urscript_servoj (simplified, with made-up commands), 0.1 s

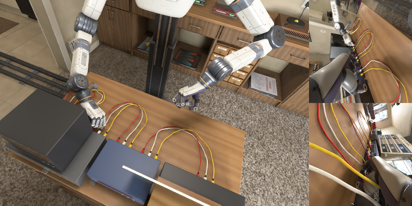R joints 22 23 -38 67 76 -35 -100, 590 -126 821, 54 4 -84, 9 99 11, 0, tips 18 37 106, 19 52 108, 6 44 66, -10 40 58, -21 40 53. L joints -2 58 -25 121 54 -44 -60, 436 243 963, 52 14 -84, -11 99 10, 18, tips 16 -24 107, 17 -70 108, 6 -44 75, -10 -40 66, -22 -39 59. Torso joints 871. Camera 916 187 1572, -60 -10 -79, -30 95 10
right: servoj([0.3848, 0.3983, -0.6574, 1.1708, 1.3340, -0.6088, -1.7439])
right: rq_move(255)
right: set_thumb([0.018, 0.037, 0.106])
right: set_index([0.019, 0.052, 0.108])
right: set_middle([0.006, 0.044, 0.066])
right: set_ring([-0.010, 0.040, 0.058])
right: set_little([-0.021, 0.040, 0.053])
left: servoj([-0.0390, 1.0069, -0.4448, 2.1081, 0.9439, -0.7618, -1.0425])
left: rq_move(207)
left: set_thumb([0.016, -0.024, 0.107])
left: set_index([0.017, -0.070, 0.108])
left: set_middle([0.006, -0.044, 0.075])
left: set_ring([-0.010, -0.040, 0.066])
left: set_little([-0.022, -0.039, 0.059])
set_torso([0.871])

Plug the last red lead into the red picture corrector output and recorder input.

right: servoj([0.4036, 0.3861, -0.6532, 1.1358, 1.3529, -0.6162, -1.7713])
right: set_thumb([0.018, 0.045, 0.102])
right: set_index([0.020, 0.045, 0.104])
right: set_middle([0.006, 0.044, 0.063])
right: set_ring([-0.010, 0.041, 0.057])
right: set_little([-0.021, 0.041, 0.051])
left: servoj([-0.0348, 1.0045, -0.4468, 2.1043, 0.9459, -0.7637, -1.0448])
left: set_thumb([0.016, -0.023, 0.107])
left: set_middle([0.006, -0.044, 0.074])
left: set_little([-0.021, -0.039, 0.059])
